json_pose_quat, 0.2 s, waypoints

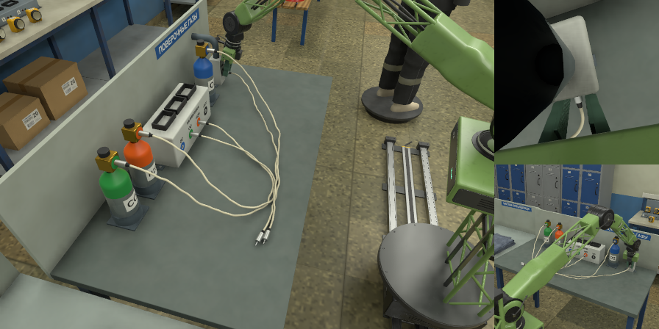R 1099 -144 46, 23 4 -97, 17 -99 0, 25. Base. Camera 428 1042 797, 31 -65 -69, -90 -43 0
{"arm": {"position": [1.099, -0.144, 0.046], "rotation": [0.011, -0.989, -0.085, -0.118], "gripper": 0.025}, "base": [0.000, 0.000, 0.000]}

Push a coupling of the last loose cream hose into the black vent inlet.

{"arm": {"position": [1.089, -0.146, 0.045]}}
